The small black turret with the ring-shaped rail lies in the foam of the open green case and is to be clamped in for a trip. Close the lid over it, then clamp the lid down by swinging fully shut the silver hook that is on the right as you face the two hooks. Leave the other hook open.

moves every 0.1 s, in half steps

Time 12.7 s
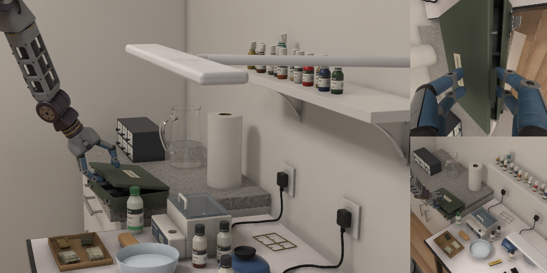C513 R427636723553581525426558466046t518469647i518531647m482531647r482469647e368504664

R492538498502500498500t500499500i500501500m500501500r500499500
R498532500t500496500i500504500m500504500r500496500
R502526500t500493500i500507500m500508500r500493500
R502516500t500492500i500509500m500510500r500492500
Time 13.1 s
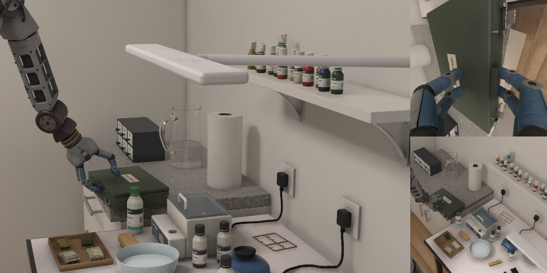C513 R426642723553581525427559466057t518464647i518536647m482537647r482464647e370508668

hold
Ri500503500m500503500
Rm500499500
R498500498t500498500i500501500m500500499r500498500
R492498488500496500500t500497500i500502500m500501500r500497500
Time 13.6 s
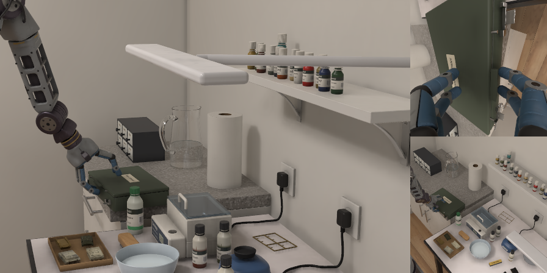C513 R426643723553581525427559466065t518459647i518541647m482541647r482460647e370508668

R488496475500494500500t500498500m500501500r500498500
R497496455500492500500t500496500i500504500m500504500r500496500
R509502434500492500500t500499500i500502500m500501500r500498500
R520508427500492500500t500496500i500505500m500505500r500495500
